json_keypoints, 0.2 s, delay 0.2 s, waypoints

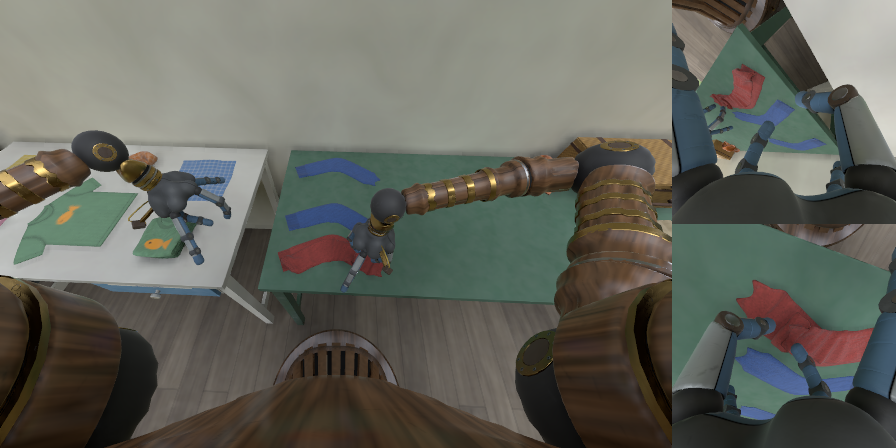R 445 -99 854, 5 7 -100, 53 84 8, 40, tips 0 -30 179, 146 0 157, 0 29 178, -146 0 157. L 497 367 989, 4 -43 -90, -8 90 -43, 51, tips 0 35 179, 146 0 157, 0 -35 179, -146 0 158. Base. Head 0 56. Camera 106 2 1546, 56 0 -83, 1 -100 0
{"right": {"points": [439.6, -107.2, 973.4, 429.1, -124.5, 851.4, 461.1, -74.2, 856.2], "thumb": [0.0, -30.1, 178.5], "index": [145.7, 0.0, 157.2], "middle": [-0.5, 29.3, 178.3], "ring": [-145.9, 0.1, 157.2]}, "left": {"points": [492.4, 419.2, 1096.7, 494.2, 399.0, 973.2, 499.9, 335.6, 1003.9], "thumb": [0.0, 35.0, 178.8], "index": [146.2, -0.1, 157.4], "middle": [-0.1, -35.2, 179.2], "ring": [-146.0, -0.2, 157.6]}, "base": [0.0, 0.0, 0.000], "head": [0.005, 0.979]}

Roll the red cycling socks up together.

{"right": {"points": [435.3, -114.2, 981.9, 426.1, -128.5, 859.4, 458.2, -78.0, 865.8], "thumb": [0.0, -29.9, 178.8], "index": [145.8, 0.0, 157.1], "middle": [-0.4, 29.5, 178.3], "ring": [-146.2, 0.1, 157.0]}, "left": {"points": [492.4, 418.8, 1096.6, 494.2, 399.1, 973.0, 500.0, 335.5, 1003.5], "thumb": [0.0, 35.7, 178.6], "index": [146.3, -0.1, 157.6], "middle": [-0.2, -35.3, 178.2], "ring": [-146.3, -0.3, 157.8]}, "base": [-0.1, 0.3, 0.000]}
